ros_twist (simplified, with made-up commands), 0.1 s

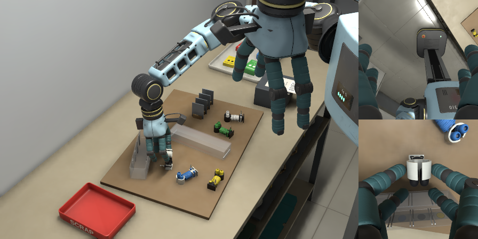R 469 -348 65, -12 14 -98, 43 90 7, 30, tips 19 -23 131, 19 23 131, -19 22 131, -19 -22 131. L 462 197 634, 0 0 -100, 0 -100 0, 112, tips 19 66 131, 19 -66 131, -19 -66 131, -19 66 131. Base. Camera 766 705 1040, -25 -75 -61, -95 32 0

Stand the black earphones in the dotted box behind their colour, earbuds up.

right_twist: {linear: {x: 0.002, y: -0.002, z: 0.020}, angular: {x: 0.00, y: 0.00, z: 0.00}}
right_gripper: {position: 0.030}
right_thumb: {thumb_x: 0.000, thumb_y: 0.000, thumb_z: 0.000}
right_index: {index_x: 0.000, index_y: 0.000, index_z: 0.000}
right_middle: {middle_x: 0.000, middle_y: 0.000, middle_z: 0.000}
right_ring: {ring_x: 0.000, ring_y: 0.000, ring_z: 0.000}
left_twist: {linear: {x: 0.000, y: 0.000, z: 0.000}, angular: {x: 0.00, y: 0.00, z: 0.00}}
left_gripper: {position: 0.112}
left_thumb: {thumb_x: 0.000, thumb_y: 0.000, thumb_z: 0.000}
left_index: {index_x: 0.000, index_y: 0.000, index_z: 0.000}
left_middle: {middle_x: 0.000, middle_y: 0.000, middle_z: 0.000}
left_ring: {ring_x: 0.000, ring_y: 0.000, ring_z: 0.000}
cmd_vel: {linear: {x: 0.000, y: 0.000}, angular: {z: 0.00}}
